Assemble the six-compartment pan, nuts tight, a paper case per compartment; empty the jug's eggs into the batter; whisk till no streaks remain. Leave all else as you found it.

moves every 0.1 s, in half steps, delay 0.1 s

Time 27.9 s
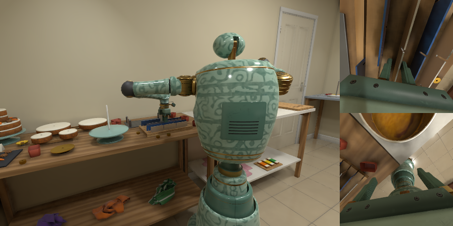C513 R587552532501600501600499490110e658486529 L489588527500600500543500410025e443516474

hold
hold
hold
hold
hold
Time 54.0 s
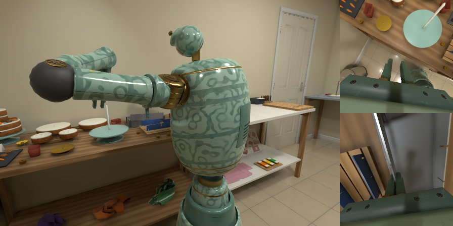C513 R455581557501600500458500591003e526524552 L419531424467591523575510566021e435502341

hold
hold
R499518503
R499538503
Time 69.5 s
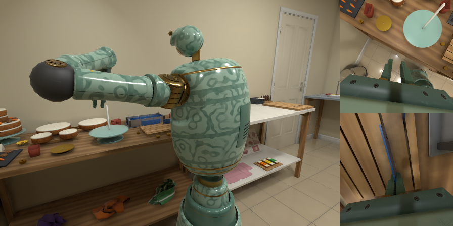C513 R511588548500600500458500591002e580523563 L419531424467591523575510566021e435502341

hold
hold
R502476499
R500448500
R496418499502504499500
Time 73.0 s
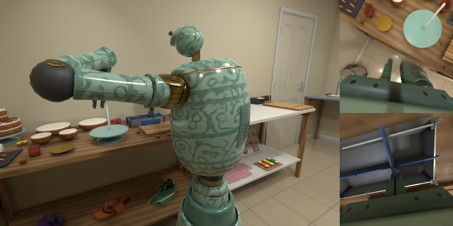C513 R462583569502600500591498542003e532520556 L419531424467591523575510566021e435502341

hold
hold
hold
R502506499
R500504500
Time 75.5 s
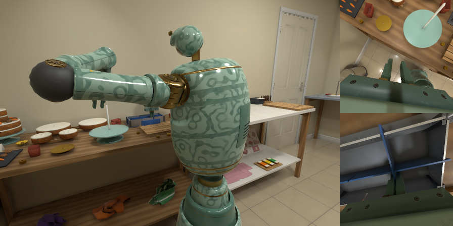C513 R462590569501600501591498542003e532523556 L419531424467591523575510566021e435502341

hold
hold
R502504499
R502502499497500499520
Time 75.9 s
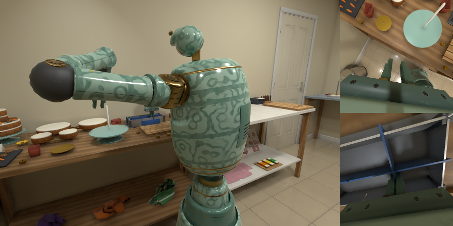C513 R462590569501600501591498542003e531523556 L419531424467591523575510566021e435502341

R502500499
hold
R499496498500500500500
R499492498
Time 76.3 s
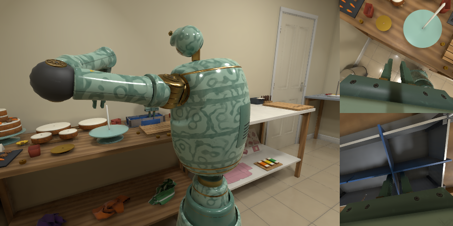C513 R462590569502600500591498542023e531523556 L419531424467591523575510566021e435502341

R502462499
R503430497500496500500
R506424481500470500500e513458508
R511438463500440500503
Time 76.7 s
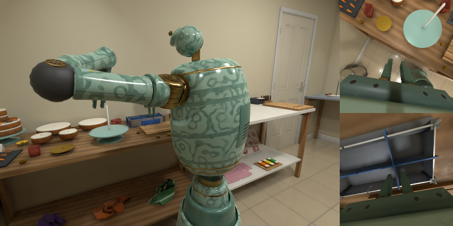C513 R463578567501600501586499551023e533517557 L419531424467591523575510566021e435502341

R516462446500416500500
R519482437498398501500
R520492432498392501500
R520494432498392501500
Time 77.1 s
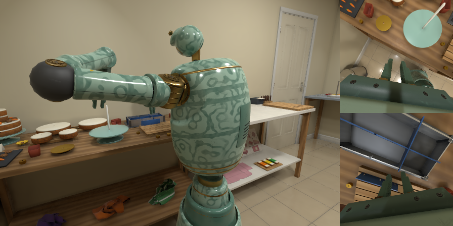C513 R466572554501600501532499595026e538516559 L419532424467591523575510566021e435502341

R519492435500398500500
R517496444500410500500
R513506458500432500500
R508518474500460500500
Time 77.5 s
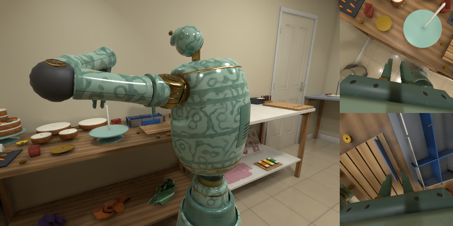C513 R470572542500600501466499594026e539519559 L419531424467591523575510566021e435502341

R504514488500482500500
hold
hold
hold
R500498500500500500500
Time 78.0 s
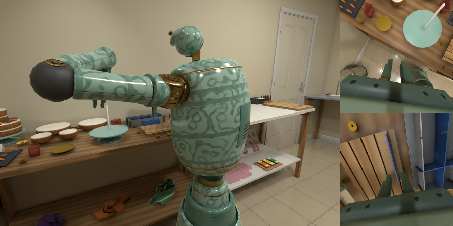C513 R470574541500600501458499591026e539521559 L419531424467591523575510566021e435502341

hold
hold
R502500499
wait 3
R505520503
R510542505
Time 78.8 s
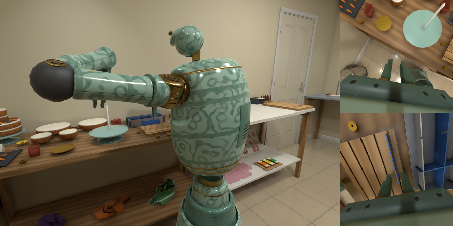C513 R470576541500600501458499591026e540522559 L419531424467591523575510566021e435501341

R508548506
R505544503
R502540499
R500536500
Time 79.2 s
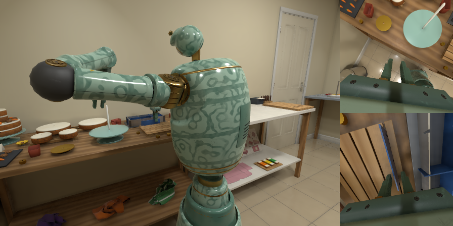C513 R472586542501600501458499591026e541528559 L419531424467591523575510566021e435502341

R500520500
hold
hold
R500498500500500500475
hold
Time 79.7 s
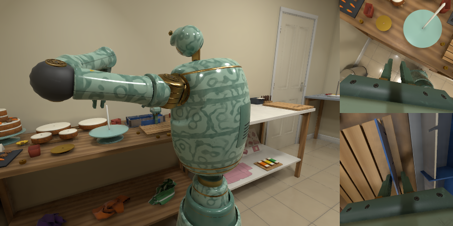C513 R472588542500600501458499591026e541529559 L419531424467591523575510566021e435502341

hold
hold
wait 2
R501476497
R501450497
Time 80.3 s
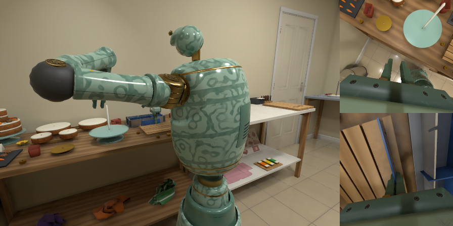C513 R472588542501600501458499591002e541528559 L419531424467591523575510566021e435502341

R499424498500502500500
R494412502500510500500
R473428515499540498500
R450456527499574498500
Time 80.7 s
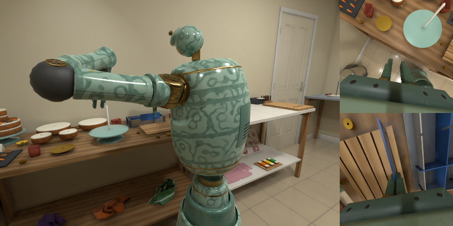C513 R470572542500600501465499594002e538518559 L419531424467591523575510566021e435501341

R434478535500594500500
R428490538500602500500
R429494540502606499500
R429496540503606501500
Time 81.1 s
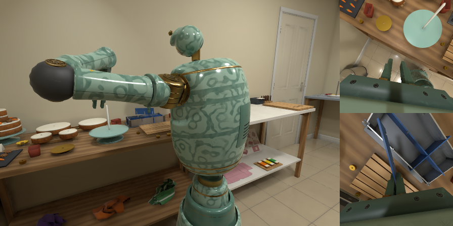C513 R456567550503600500535499594002e524512552 L419531424467591523575510566021e435501341

R434496537503596501500
R443500531503582501500
R461518521503558501500
R479534513501534502500
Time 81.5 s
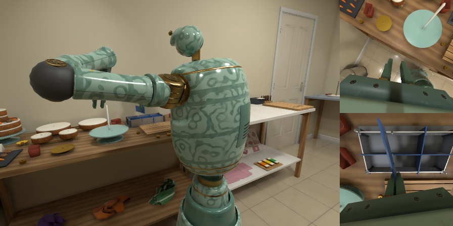C513 R443567558502600500586498551002e511511541 L419531424467591523575510566021e435501341

R492526507501514502500
hold
hold
hold
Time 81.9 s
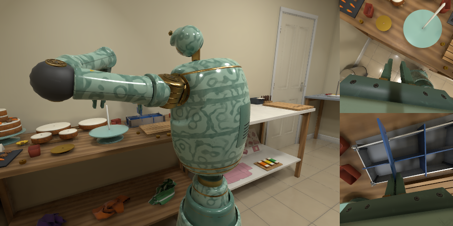C513 R441571559502600500591499542002e509513540 L419531424467591523575510566021e435502341

hold
hold
hold
R504510494
R507520489501502502500
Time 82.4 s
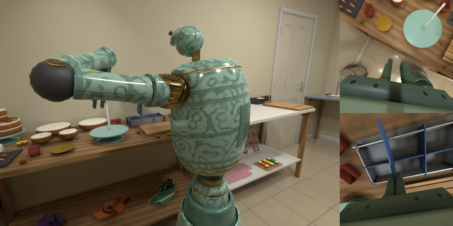C513 R441572559502600500591498542002e510514540 L419531424467591523575510566021e435502341

R508522491
R503520497
R500520500
R500522500
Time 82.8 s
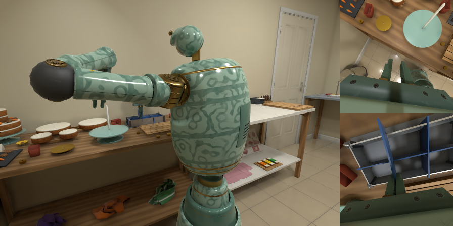C513 R442578558501600500591499542002e511516542 L419531424467591523575510566021e435502341

R502520499
R502518499
R500516500
R500516500
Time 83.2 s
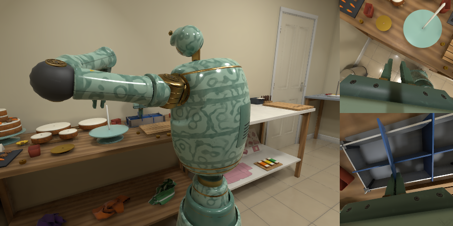C513 R442582558501600500591499542002e511519541 L419531424467591523575510566021e435502341

R502514499
R502510499
R502506499
hold
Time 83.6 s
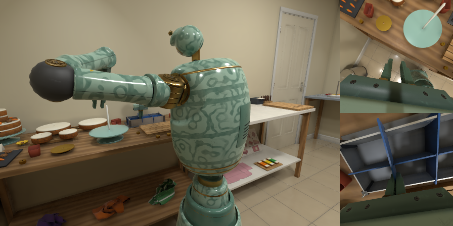C513 R442585557501600500591499542002e511520541 L419532424467591523575510566021e435502341

hold
R503512501
R503526501
R503528501502500499500
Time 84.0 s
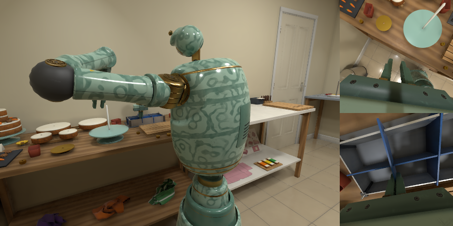C513 R442588557501600500591499542002e511522540 L419531424467591523575510566021e435502341

R503520501
hold
R503506501
hold
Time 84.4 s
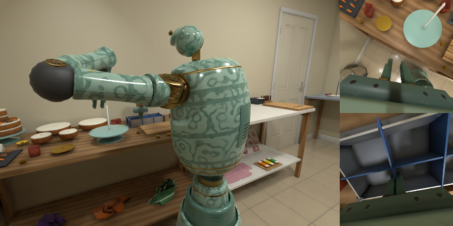C513 R442589557501600501591499542003e510523540 L419531424467591523575510566021e435501341

hold
R502504499
R500500500500500500520
hold
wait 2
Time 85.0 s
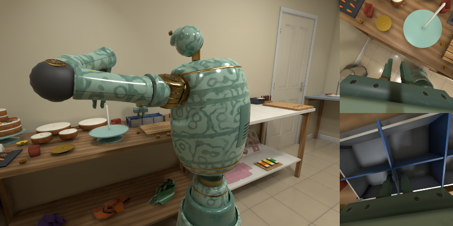C513 R442590558501600501591499542023e510523539 L419531424467591523575510566021e435502341

R502494499
R502466499
R501436496500498500500
R501428472500486500500
R504438442500470500520
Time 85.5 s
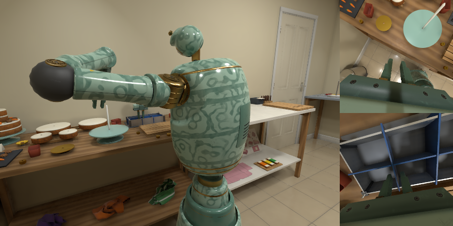C513 R442581556501600501590499544023e512517542 L419531424467591523575510566021e435502341

R506464416500454500500e513474513
R506488397500444500500e506486504
R508502390500440500500
R507506388497440499500
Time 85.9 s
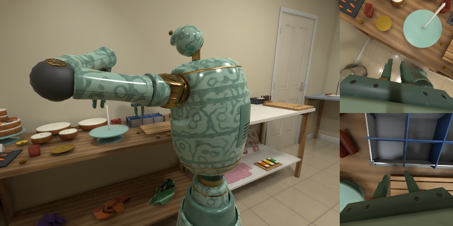C513 R442574537500600502569499573043e514514544 L419531424467591523575510566021e436501341

R507504386497440499500
R505504389498440501500
R505508395498444501500
R507516405500450500500
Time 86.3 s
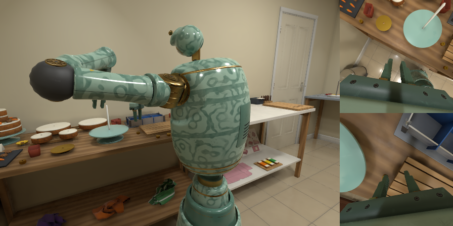C513 R443575513500600501530500595043e509516539 L419531424467591523575510566021e435501341

R505532439500466500500
R502544474497486499500
R501532491497496499500
hold
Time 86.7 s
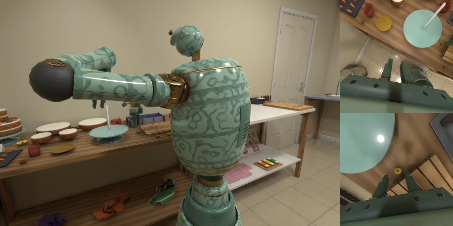C513 R444583502501600500509500600043e507521536 L419531424467591523575510566021e435501341

hold
hold
hold
hold
hold
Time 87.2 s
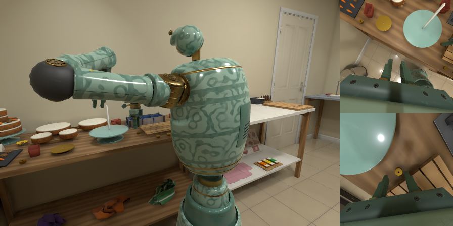C513 R444583502500600500509500600043e507521536 L419531424467591523575510566021e436501341

R504526505
R505550509501500502500
R505552509
R501542504
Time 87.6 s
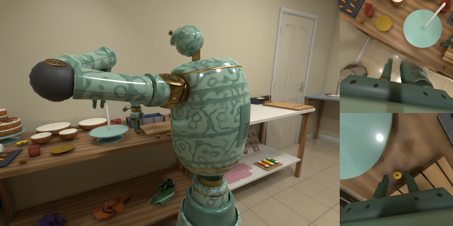C513 R445591503500600500509500600043e508526536 L419532424467591523575510566021e436501341

R500524500
hold
hold
R502500499500500500460
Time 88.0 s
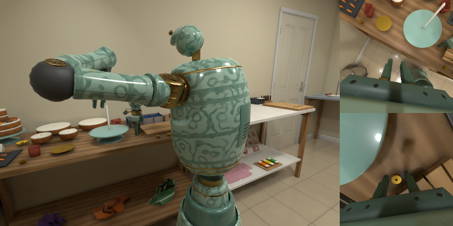C513 R444594503500600500509500600042e508528535 L419531424467591523575510566021e436501341

R502500499500500500460
R500500500500500500475
R500500500
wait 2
R502466499
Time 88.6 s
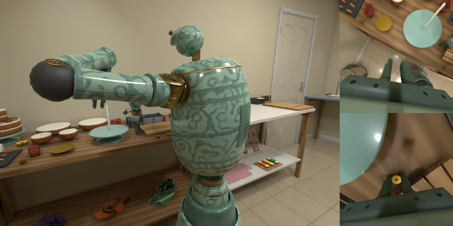C513 R445595503500600500509500600023e508528535 L419531424467591523575510566021e436501341

R502430499
R503404503500496500500
R507398515500490500500
R516420547500474500500
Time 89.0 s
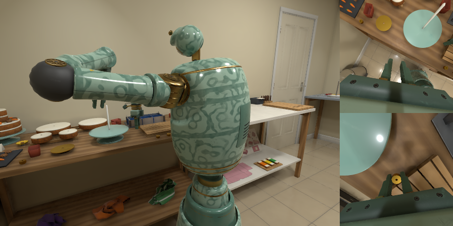C513 R445579504499600500507500600023e509517539 L419531424467591523575510566021e436501341

R525452582500456500500
R530476604499446498500
R532486609500442500500
R531490608503442501500
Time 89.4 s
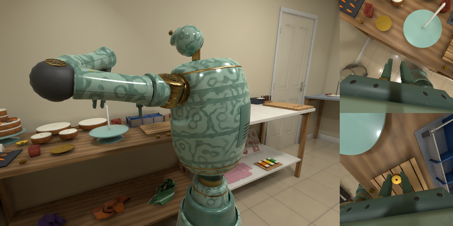C513 R450569522500600500473500596023e519517549 L419531424467591523575510566021e436501341

R533492607503442501500
R533492607502442499500
R531492608502442499500
R531490608501440502500
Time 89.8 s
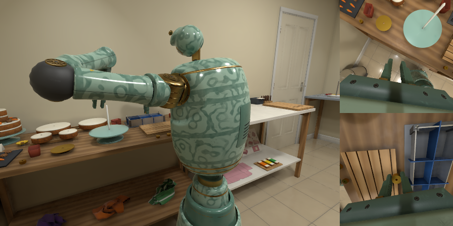C513 R457567546500600500435500576023e530519555 L419531424467591523575510566021e436501341

R532490609501440502500
R534492609503440501500
R531492608503442501500
R531490606503442501500
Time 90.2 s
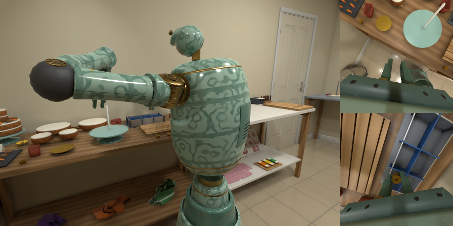C513 R465566570500600499408500539023e535522557 L419531424467591523575510566021e436501341

R531490608503442501500
R530490604503444501500
R527494594504448501500
R518512568504462501500
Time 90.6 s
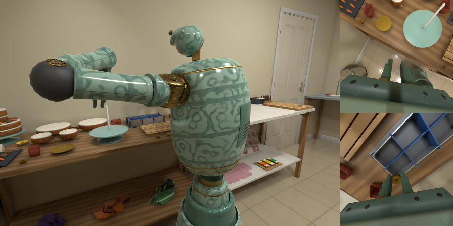C513 R472564593500600499400500498023e532520556 L419531424467591523575510566021e436501341

R510528537503478501500
R503522516503490501500
hold
hold
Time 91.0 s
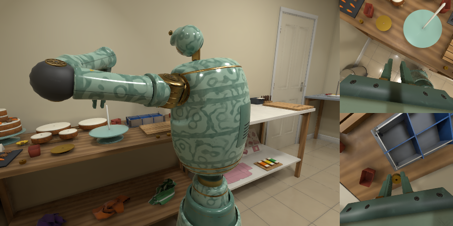C513 R474568601500600500401500483023e530520555 L419531424467591523575510566021e436501341

hold
hold
hold
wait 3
R501522497
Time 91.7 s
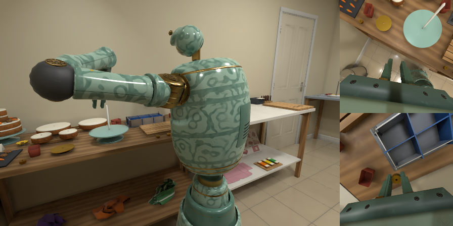C513 R474568601500600500401500483023e530520555 L419531424467591523575510566021e436501341

R500542494
R501540496
R501530497
R501520497
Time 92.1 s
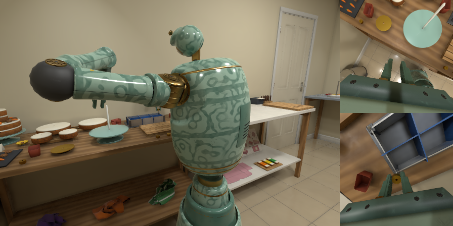C513 R474576600500600500401500483023e530525555 L419531424467591523575510566021e436501341

R499516498
R500508500
hold
hold
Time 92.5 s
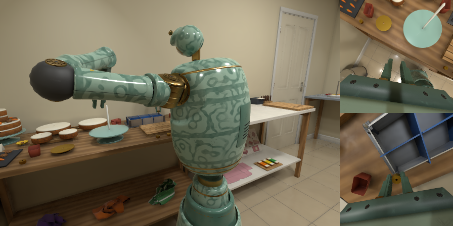C513 R474579600500600500401500483023e530526554 L419531424467591523575510566021e436501341

R502504499
R500508500
R500508500
R500510500500508500500
R500510500500548500500
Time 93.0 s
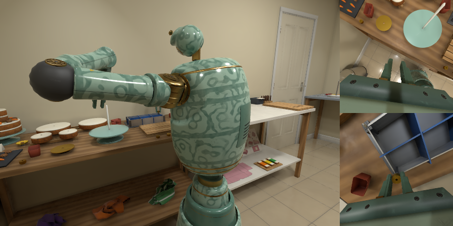C513 R474579599500600500401500484022e530526554 L419531424467591523575510566021e436501341

R500510500499594498500
R501510502497614499500
R501510502497618499500
R503510501497620499500
